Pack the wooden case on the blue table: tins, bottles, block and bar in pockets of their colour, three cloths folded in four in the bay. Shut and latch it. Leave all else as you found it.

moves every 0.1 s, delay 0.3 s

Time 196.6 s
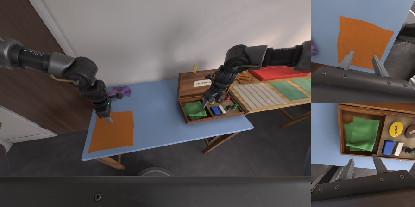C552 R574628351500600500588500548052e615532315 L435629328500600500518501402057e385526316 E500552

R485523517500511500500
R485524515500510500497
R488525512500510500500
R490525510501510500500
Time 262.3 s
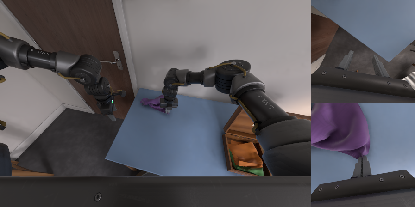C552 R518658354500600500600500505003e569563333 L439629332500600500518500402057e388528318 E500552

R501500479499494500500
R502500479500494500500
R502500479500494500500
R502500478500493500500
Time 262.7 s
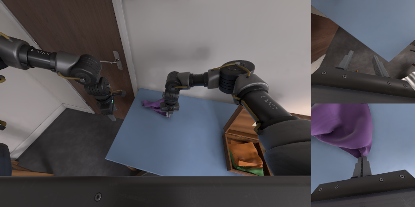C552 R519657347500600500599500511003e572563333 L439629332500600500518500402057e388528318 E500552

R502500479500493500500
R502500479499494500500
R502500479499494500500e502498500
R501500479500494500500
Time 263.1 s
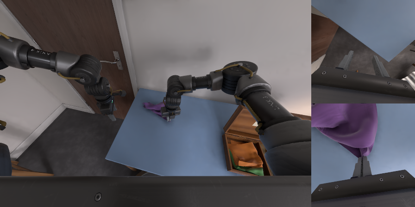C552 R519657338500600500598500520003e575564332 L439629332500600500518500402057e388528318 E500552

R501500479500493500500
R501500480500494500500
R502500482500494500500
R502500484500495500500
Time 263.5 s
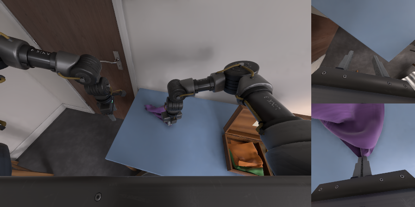C552 R520657331500600500596500527003e575564332 L439629332500600500518500402057e388528318 E500552

R501500488
R501500492499498500500
R500500496
R500500498500499500500
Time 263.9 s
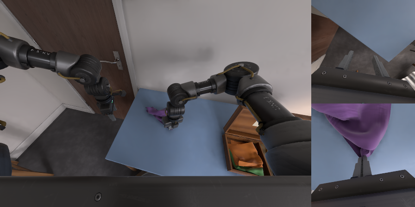C552 R521657325500600500594500534003e576564332 L439629332500600500518500402057e388528318 E500552

hold
hold
hold
B500500496
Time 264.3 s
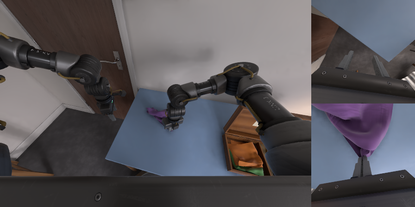C552 R521658323500600500594500535003e576565332 L439629332500600500518500402057e388528318 E500552

B500500485
B500500469
R502500500 L502500500 B500500453
L503499501 B500500440
B500500432
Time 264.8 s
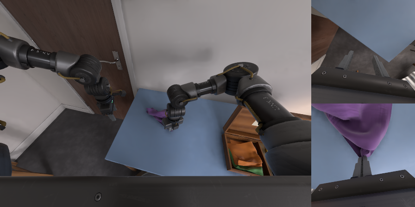C552 R521657323500600500594500535003e578565331 L439629332500600500518500402057e390528320 E500552

B500500427
L500500499 B500500425
B500500428
R501500500 B500500436
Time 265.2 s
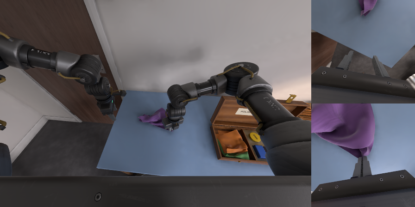C552 R521658323500600500594500535003e579565330 L439628332500600500518500402057e390528321 E500552

B500500448
B500500461
R498499499 B500500478
L498500499
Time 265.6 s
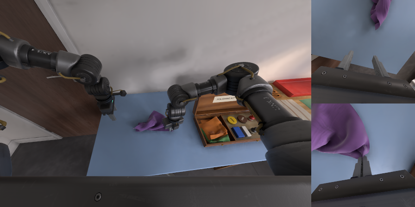C552 R521658323500600500594500535003e578565330 L439628332500600500518500402057e389528320 E500552

R498499500
L498500499
hold
hold
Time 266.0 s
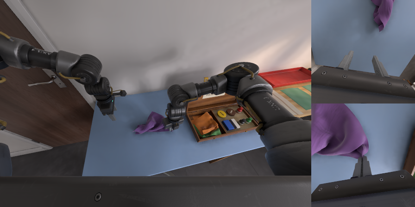C552 R521657323500600500594500535003e576565332 L439629332500600500518500402057e388528318 E500552

hold
hold
hold
L506500505500502500497
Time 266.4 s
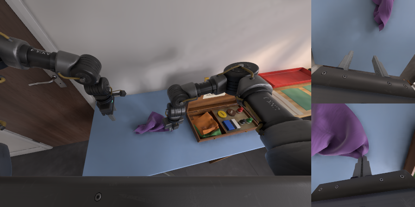C552 R521657323500600500594500535003e576565332 L438629331500600500518500402057e388528318 E500552

L513500510500504500495
L522501516500507500500
L528502519500509500497
L533504522500511500500
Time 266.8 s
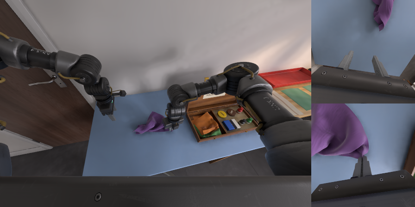C552 R521657323500600500594500535003e576565332 L439629332500600500517500401057e388528318 E500552

L535505522500512500496
L535506520500512500500
L534507518501512500497e537504512
L533509516501512500500e536504510
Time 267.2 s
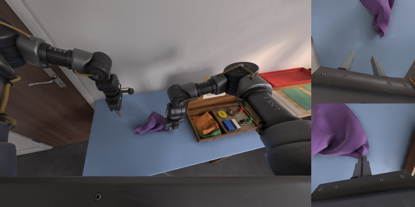C552 R521657323500600500594500535003e576565332 L450630340500600500504499400045e402529325 E500552

L532510515501512500497
L532511514500512500500
L531511513500512500497
L531513511500512500500
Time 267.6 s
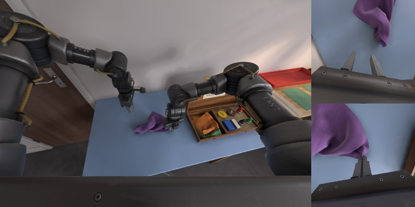C552 R521657323500600500594500535003e576565332 L461632346500600500490500400042e412531328 E500552

L530514510501512499497
L530514509501512499500
L529515508500511500500
L530518505500511500500
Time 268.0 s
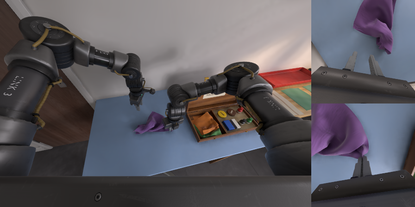C552 R521657323500600500594500535003e576564332 L475637351500600499473499404033e428536331 E500552

L531522502500510500500e535516500
L526526499501508500500e530517499
L519529498501507500500
L509529498
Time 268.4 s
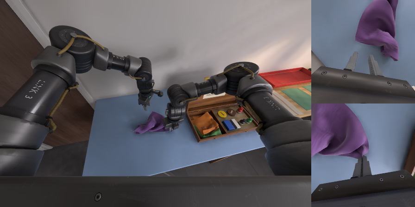C552 R521657323500600500594500535003e576564332 L486644354500600499458499409033e441542332 E500552

L502526499
L499520500
L500514500
L501507500
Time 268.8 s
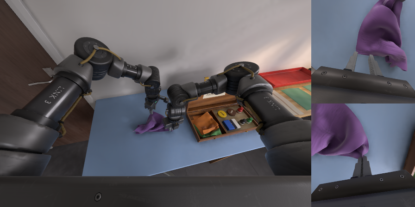C552 R521657323500600500594500535003e576564332 L493654354500600500451500413033e447549332 E500552

hold
hold
L499500500
hold
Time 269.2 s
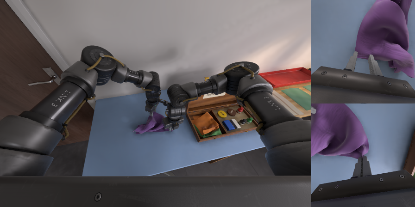C552 R521657323500600500594500535003e576564332 L493659354500600500451500413033e448552332 E500552

hold
L500503500
L500505500
L500507500
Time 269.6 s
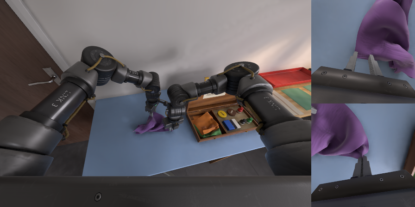C552 R521657323500600500594500535003e576564332 L493659354500600500452500413033e448552332 E500552

L500507500
L500507499
L500506499
L500504500e497509500
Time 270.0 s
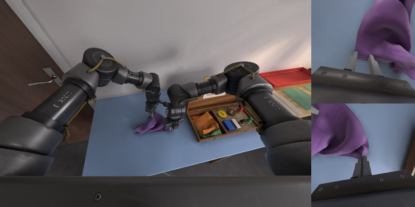C552 R521657323500600500594500535003e576564332 L493661354500600500452500413033e448554332 E500552

L500503500e496509500
L500503500
L500503500
hold
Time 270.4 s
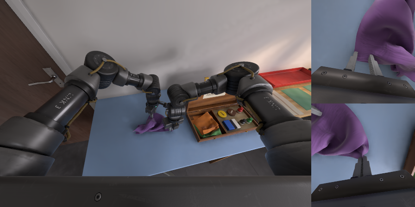C552 R521657323500600500594500535003e576565332 L493663354500600500452500413033e448557332 E500552

hold
L500503500500500500493
hold
hold
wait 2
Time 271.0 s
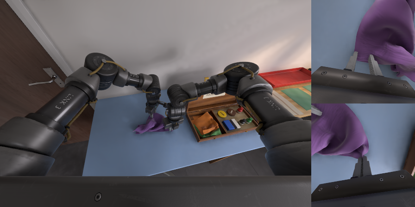C552 R521657323500600500594500535003e576565332 L493663354500600500452500413033e448557332 E500552

hold
L500503500499501500496
hold
hold
hold
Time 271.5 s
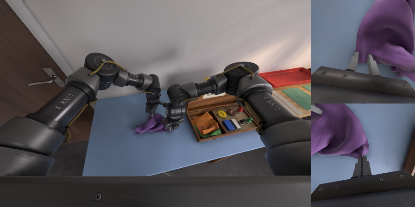C552 R521657323500600500594500535003e576565332 L493663354500600500452500413023e448557332 E500552

L499503499500500500494
hold
hold
hold
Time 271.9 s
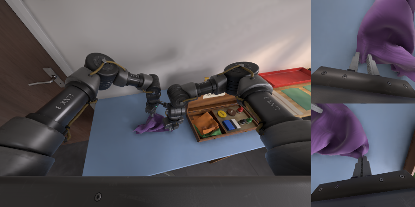C552 R521657323500600500594500535003e576565332 L493663354500600500451500413023e448557332 E500552

L500503499500500500496
hold
hold
hold
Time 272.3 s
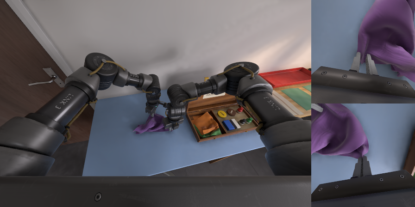C552 R521657323500600500594500535003e576565332 L493663354500600500451500413014e448557332 E500552

L500503500499500500495
hold
hold
hold
L499503499500500500497
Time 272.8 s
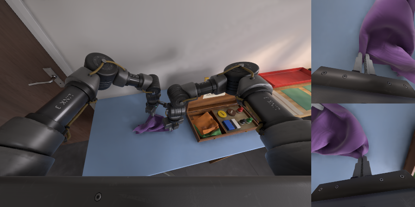C552 R521657323500600500594500535003e576565332 L493663354500600500451500413008e448557332 E500552

hold
L499503499500500500505
hold
L499503499500500500497
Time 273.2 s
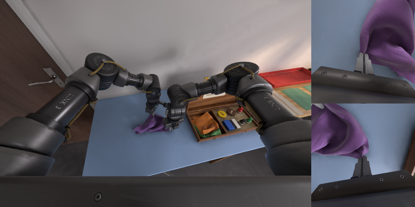C552 R521657323500600500594500535003e576564332 L493663354500600500451500413003e448557332 E500552

L499503499500500500497
hold
hold
hold
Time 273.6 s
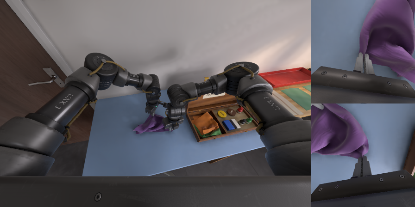C552 R521657323500600500594500535003e576565332 L493663354500600500451500413005e447557332 E500552

hold
R500499500500498500500 L498499500
R500498501500496500500 L497495500
R501496501500494500500 L495489501499501500500
R501495500500493500500 L494483501500502500500
R501493500500491500500e500490501 L492479500500502500500
R501491500500490500500e499483502 L491478499
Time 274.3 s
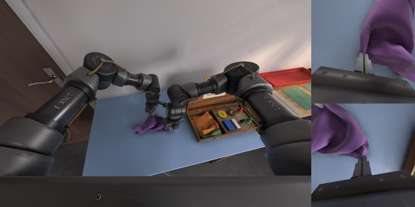C552 R521657323500600500593500538003e576564332 L492662354500600500451500413003e447557332 E500552

R501489501500489500500e497478502 L489479498
R502487501500488500500e498480501 L488479497500497500500
R501485503500486500500e499481501 L489479496500495500500
R502484504500486500500e503484501 L489481495500494500500
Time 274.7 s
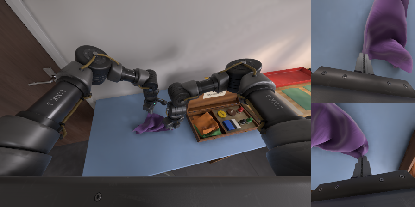C552 R521654323500600500587500549003e576558333 L489654354500600500449500414003e441549333 E500552

R501481506500486500500 L488481495499495500500
R501479507500486500500 L486480496499495500500
R500479507500485499500 L486481495500494500500
R500478508500485499500 L486480495500494500500
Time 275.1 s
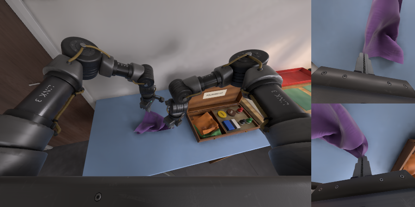C552 R522649324500600500578500562003e576553333 L485648353500600501454501411003e437545333 E500552

R499477509500486500500 L487480495500494500500
R499477508500486500500 L487480495500494500500
R499478508500486500500 L487480495500494500500
R498479508500486500500 L487480494500493500500
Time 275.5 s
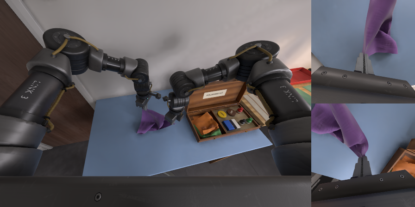C552 R522640327500600500563500577003e577545332 L479640351500600500461500408003e429539332 E500552

R497480509500486500500 L488480494499492500500
R497480509500485500500 L488480493499491500500
R496480510500485500500e497480497 L488480494500491501500
R496480511500486500500e495476496 L489480493500491500500
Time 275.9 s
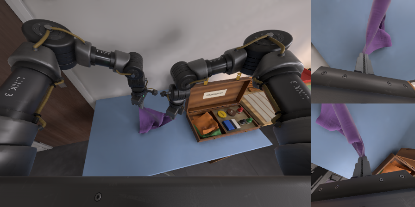C552 R521632331500600500548500588003e577538331 L474632349501600501469501405003e422533330 E500552

R495479511500486500500e492470494 L488480492500491500500
R495479512500486500500e493473494 L489479492500491500500e487483493
R495479511500485500500e494478494 L489479492500491500500
R495479512500485500500 L490479492500491500500
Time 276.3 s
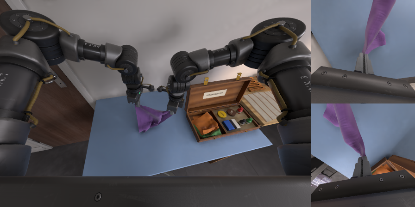C552 R520625335500600500531500595003e575530330 L470625346500600500481500402003e416529328 E500552

R495480512500485500500 L492480492499490500500
R495479512501486500500 L492479493499490501500
R495479511501488500500 L493479494500491500500
R495479510500490500500 L494479494500492500500
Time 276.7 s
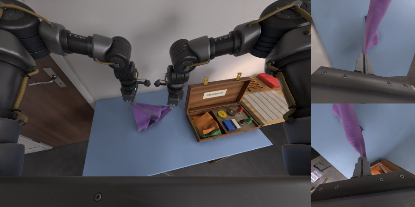C552 R518616339500600500512500599003e573522328 L466616343500600501492501400003e411522326 E500552

R495479510500491500500 L495479494500492500500
R495479510500491500500 L496479495500492500500e495484492
R496479510500491500500 L496479495500492500500e497479490
R496479510500492500500 L496479496500492500500e499475488
